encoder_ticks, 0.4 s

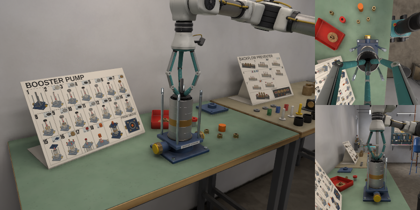R joints 105 -3 -85 90 102 -94 -51, 489 209 225, 0 0 -100, -82 57 0, 16, tips 0 -13 199, 13 8 199, -13 7 199. Torso joints 317. Camera -149 811 458, 75 -58 -31, -61 -79 1
3246,2017,1079,3077,3204,978,1467,16,0,-13,199,13,8,199,-13,7,199,317

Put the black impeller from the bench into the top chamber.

3230,2019,1066,3088,3188,991,1472,1,0,-7,197,2,2,194,-2,2,195,317
